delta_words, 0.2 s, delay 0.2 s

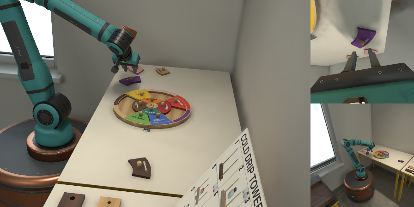R -79 614 1555, 18 77 62, -96 1 27, 34. Base. Camera 687, 2 45 89, 100 -6 0

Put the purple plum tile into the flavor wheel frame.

R left 1 down 8 away 4 ccw 1 B500500500
